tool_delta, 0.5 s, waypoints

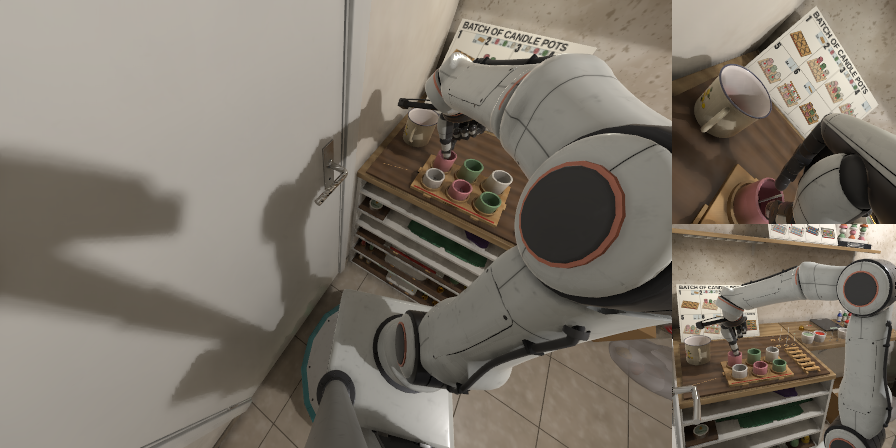R 355 477 561, 26 96 -8, 56 -9 83, 6, tips 21 45 177, 22 83 179, 9 62 104, -14 57 93, -31 55 84. Camera 578, 0 86 51, 100 0 0

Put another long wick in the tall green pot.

R489506474500500500496t500504500i500501499m500500500r500500500l501500501
